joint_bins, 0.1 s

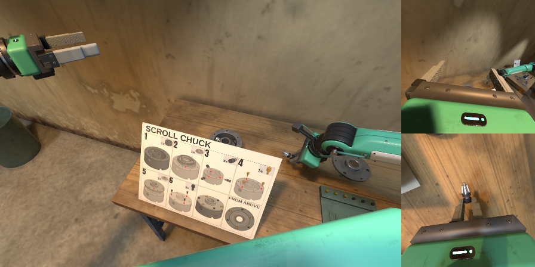R joints 46 88 -76 125 -123 51 -1, 437 -436 94, 33 4 -94, 71 -67 22, 19. L joints 52 54 -31 119 -77 39 -9, 577 149 508, 44 -90 -7, -89 -44 14, 110. Torso joints 724. Base. Camera 130 -16 691, 63 -12 -76, -19 -98 0

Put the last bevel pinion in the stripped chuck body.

130 121 130 124 126 130 115 0 128 128 128 128 128 128 128 255 128 128 128 128
